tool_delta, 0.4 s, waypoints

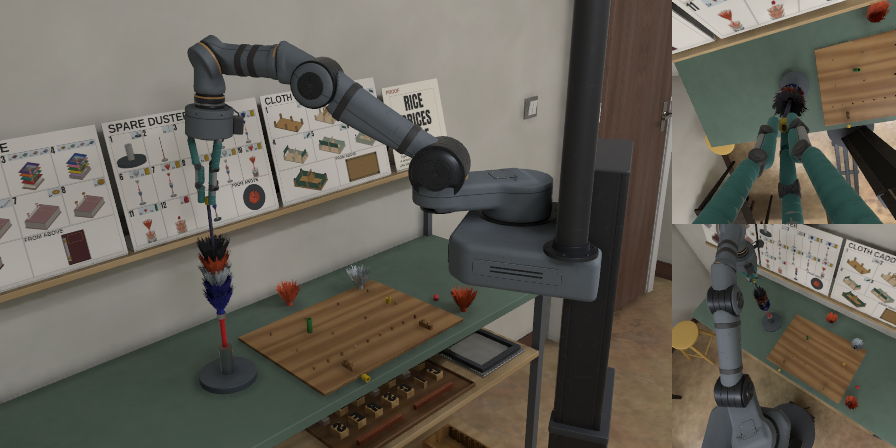R -298 429 1367, -12 99 -1, 33 5 94, 14. Base. Camera 888, -1 35 94, 100 4 0

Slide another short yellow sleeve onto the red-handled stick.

R496502541499493500499 B500500500
